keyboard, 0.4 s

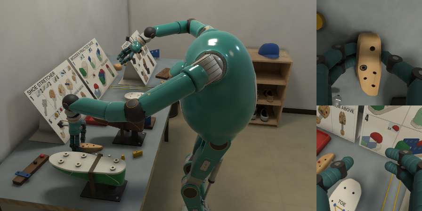R -222 613 1687, -73 64 -26, -34 0 94, 47, tips 0 -33 145, 12 32 147, -12 32 146. L -359 811 1108, 2 100 8, 17 -9 98, 32, tips 0 24 145, 12 -24 146, -12 -26 146. Base. Camera 834, 0 48 88, 100 0 0

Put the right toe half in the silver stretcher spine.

L> r17 x15
